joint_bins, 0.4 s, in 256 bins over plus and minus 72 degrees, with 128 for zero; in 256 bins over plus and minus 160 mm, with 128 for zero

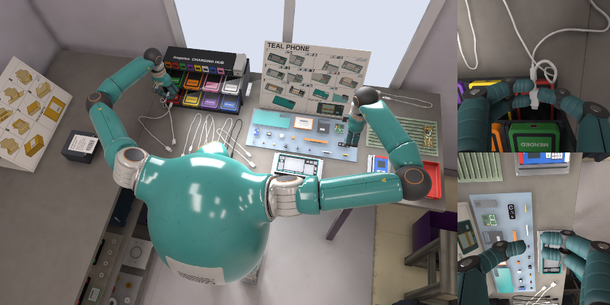R joints 48 100 -40 113 -79 86 29, 360 -428 193, -1 0 -100, -100 -1 1, 18, tips 0 -18 129, 12 17 130, -12 17 131. L joints 69 63 -63 75 -90 86 109, 512 351 79, -8 -5 -100, 11 99 -5, 4, tips 0 12 129, 12 -8 130, -12 -10 131. Torso joints 485. Base. Camera -354 -241 1348, 44 18 -88, 21 -97 -9

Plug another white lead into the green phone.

128 128 128 128 128 128 128 37 128 128 128 128 128 128 128 128 128 131 122 127 117 127 128 126 0 128 128 128 128 128 128 128 128 128 128 128 128 128
